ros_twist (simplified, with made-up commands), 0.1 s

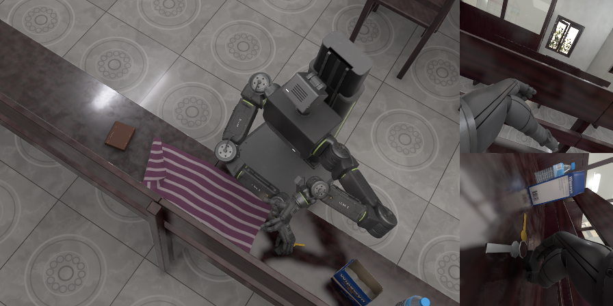R 416 312 31, 56 16 -82, -3 98 18, 26, tips 11 20 104, 18 59 106, 3 59 105, -10 52 102, -23 53 92. L 478 214 380, 61 -67 -43, -76 -64 -8, 81, tips 13 10 103, 18 -89 104, 3 -89 105, -11 -90 102, -24 -88 86. Camera 1048 469 2161, -32 -26 -91, -74 67 7

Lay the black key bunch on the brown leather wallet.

right_twist: {linear: {x: 0.002, y: -0.017, z: 0.047}, angular: {x: 0.00, y: 0.00, z: 0.00}}
right_gripper: {position: 0.012}
right_thumb: {thumb_x: -0.007, thumb_y: -0.012, thumb_z: 0.006}
right_index: {index_x: 0.000, index_y: 0.000, index_z: 0.000}
right_middle: {middle_x: 0.000, middle_y: 0.011, middle_z: 0.010}
right_ring: {ring_x: 0.000, ring_y: 0.000, ring_z: 0.000}
right_little: {little_x: 0.000, little_y: 0.000, little_z: 0.000}
left_twist: {linear: {x: 0.000, y: 0.000, z: 0.000}, angular: {x: 0.00, y: 0.00, z: 0.00}}
left_gripper: {position: 0.081}
left_thumb: {thumb_x: 0.000, thumb_y: 0.000, thumb_z: 0.000}
left_index: {index_x: 0.000, index_y: 0.000, index_z: 0.000}
left_middle: {middle_x: 0.000, middle_y: 0.000, middle_z: 0.000}
left_ring: {ring_x: 0.000, ring_y: 0.000, ring_z: 0.000}
left_little: {little_x: 0.000, little_y: 0.000, little_z: 0.000}
